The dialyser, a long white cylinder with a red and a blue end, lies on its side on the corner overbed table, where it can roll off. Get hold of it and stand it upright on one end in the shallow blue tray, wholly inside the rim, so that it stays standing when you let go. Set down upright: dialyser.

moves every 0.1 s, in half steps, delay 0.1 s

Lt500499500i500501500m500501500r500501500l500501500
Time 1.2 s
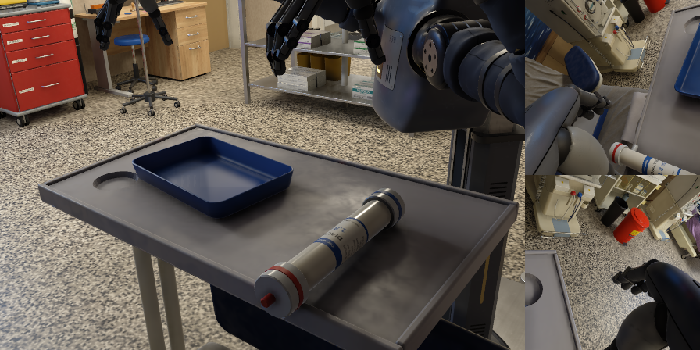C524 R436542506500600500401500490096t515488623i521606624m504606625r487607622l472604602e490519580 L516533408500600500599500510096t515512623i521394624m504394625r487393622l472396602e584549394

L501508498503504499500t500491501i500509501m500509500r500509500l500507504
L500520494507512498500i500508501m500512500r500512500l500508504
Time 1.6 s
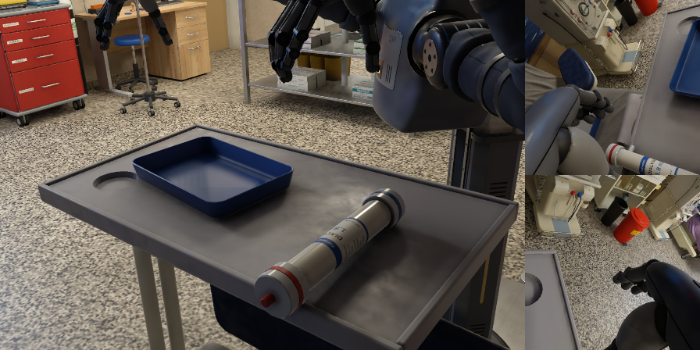C524 R436543506500600500401500490096t515488623i521606624m504606625r487607622l472604602e490519580 L516537407502600504600498502084t515503624i521403625m504405625r488404622l472403606e584553395

L498556482516532495500t500494501m500501500l500502501
L498558482516532495500t500485501i500507501m500502500
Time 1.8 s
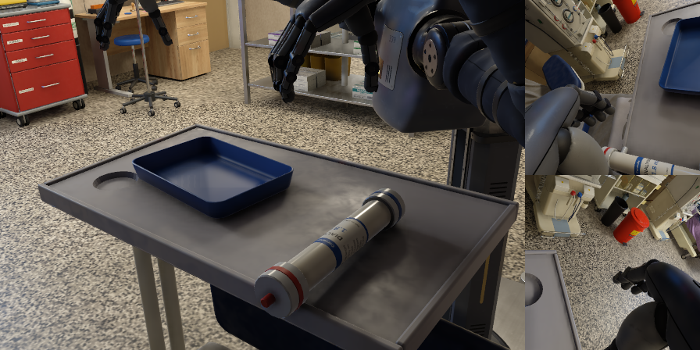C524 R436543506500600500401500490096t515488623i521606624m504606625r487607622l472604602e490519580 L515545404505599511599496487077t515498625i521407625m504406625r488406622l472404607e584558395

L499558483516532495500t499500500i500499500m500501500
L499558483517532493500t500504499i500499500
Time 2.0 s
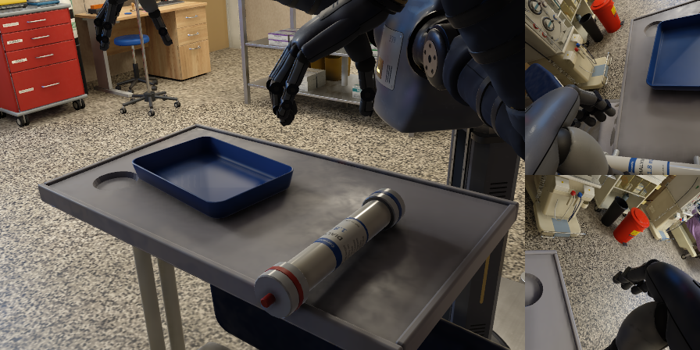C524 R436543506500600500401500490096t515488623i521606624m504606625r487607622l472604602e490519580 L515550403507599515598496478069t515493625i521409626m504407625r488406622l472405607e584562395

L499558483517532493500
L499558483516532495500
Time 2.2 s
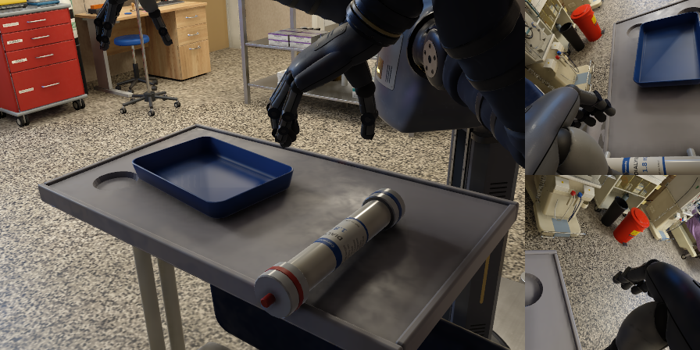C524 R436543506500600500401500490096t515488623i521606624m504606625r487607622l472604602e490519580 L516556402512597520594495466077t515499624i521407626m504407625r488406622l472405607e584564396

L497558484516532495500
L497558484516530495500
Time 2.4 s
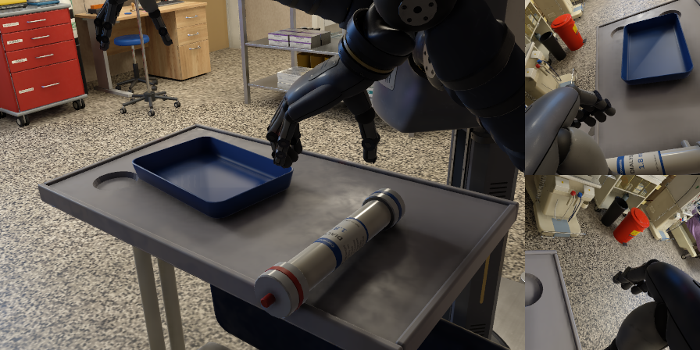C524 R436543506500600500401500490096t515488623i521606624m504606625r487607622l472604602e490519580 L516562400517595525589496455077t515500624i521407626m504407625r488406622l472405607e584565396

L499554485515528494500
L500550487514528496500e499480496
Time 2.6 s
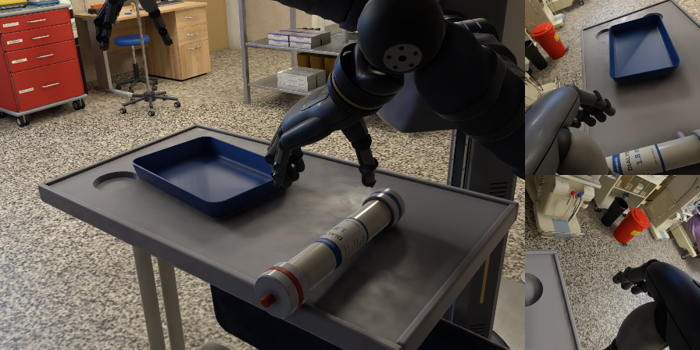C524 R436543506500600500401500490096t515488623i521606624m504606625r487607622l472604602e490519580 L516568398522593528584497446078t515500624i521407626m504407625r488406622l472405607e584565396

L499542491511524498500
L498534493509518497500
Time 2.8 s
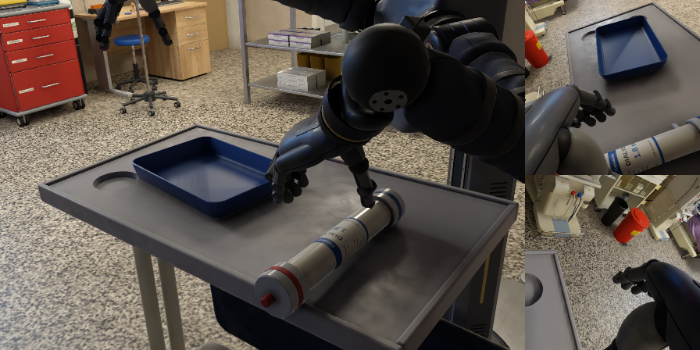C524 R436543506500600500401500490096t515488623i521606624m504606625r487607622l472604602e490519580 L516573397525592531578499438078t515500624i521407626m504407625r488406622l472405607e584562396

L499520496505510497500
hold
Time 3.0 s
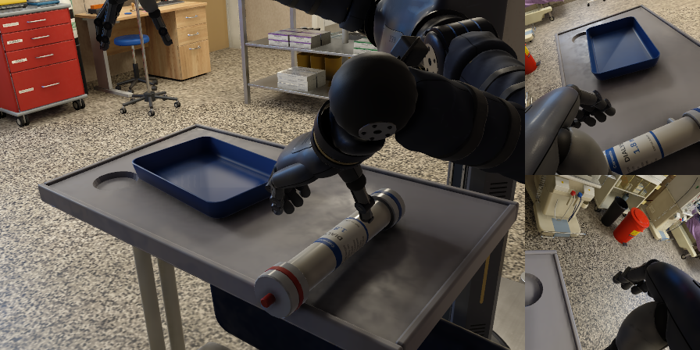C524 R436543506500600500401500490096t515488623i521606624m504606625r487607622l472604602e490519580 L516575397528591532575500434078t515500624i521407626m504407625r488406622l472405607e584561395

L500500500
hold
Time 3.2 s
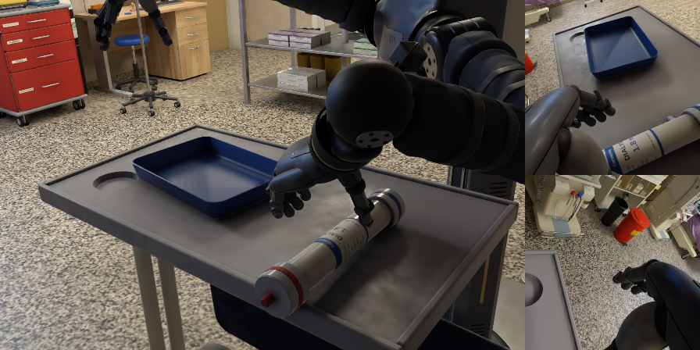C524 R436543506500600500401500490096t515488623i521606624m504606625r487607622l472604602e490519580 L516576397528591532575500434078t515500624i521407626m504407625r488406622l472405607e584561395

hold
L503510505
L507526511500502500500t500498500i500499500m500501500l500499499
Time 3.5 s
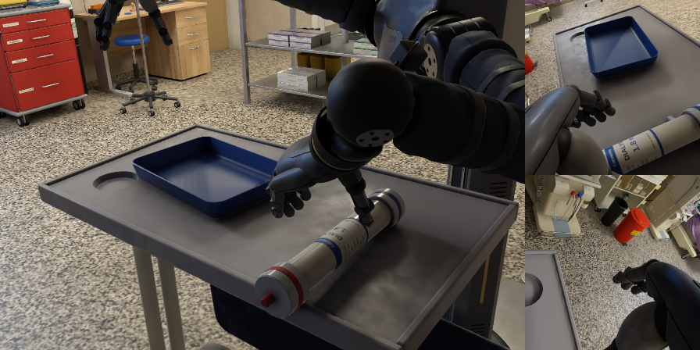C524 R436543506500600500401500490096t515488623i521606624m504606625r487607622l472604602e490519580 L516576397528591532575500434078t515500624i521407626m504407625r488406622l472405607e584562395

L511542516t500494500i500503500m500505500r500505500l501502501
L516556522t500493500i500504500m500506500r500506500l501506502e523548512
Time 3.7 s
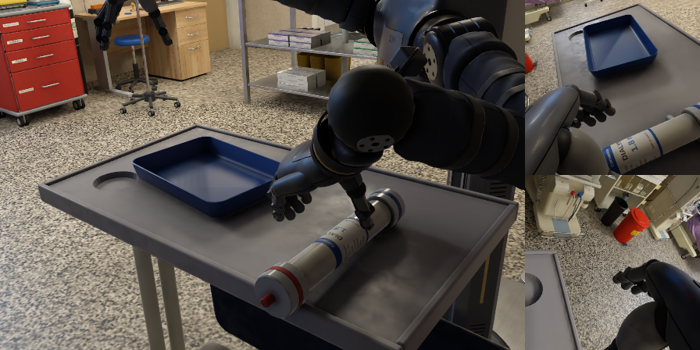C524 R436543506500600500401500490096t515488623i521606624m504606625r487607622l472604602e490519580 L517579398528591531575500434076t515499624i521407626m504408625r488406622l472405607e585566396

L516556522t500494500i500510500m500505500r500510500l500510502e527542513
L515548518t500495500i500504500m500505500r500505500l500508501e526528511
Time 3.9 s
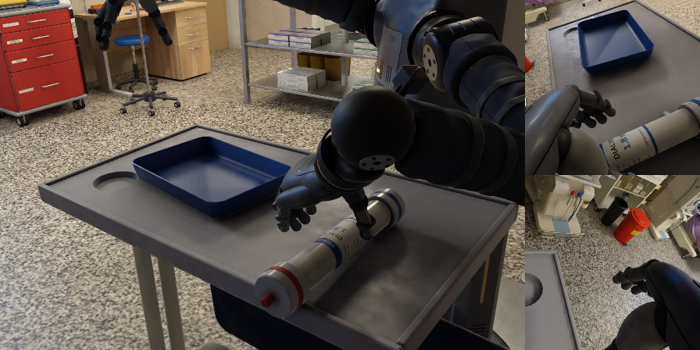C524 R436543506500600500401500490096t515488623i521606624m504606625r487607622l472604602e490519580 L518586401528591531575500434068t515494624i521410626m504412625r488411622l473410609e588571398

L511532512t500495500i500503500m500505500r500505500l500505500e520518509
L508522509t500495500i500503500m500505500r500505500l500505500e513514506
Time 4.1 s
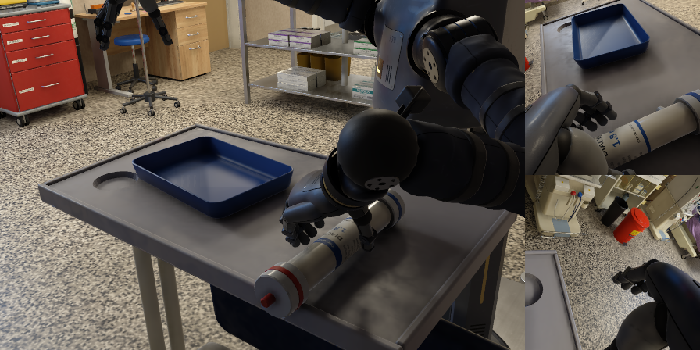C524 R436542506500600500401500490096t515488623i521606624m504606625r487607622l472604602e490519580 L520590402528591531575500434061t515491624i521415626m504415625r488415622l472415609e590573399

R499500502 L503510505t500495500m500505500r500505500l500505500e505510504
Lt500496500i500504500m500505500r500505500l500505500e502502501
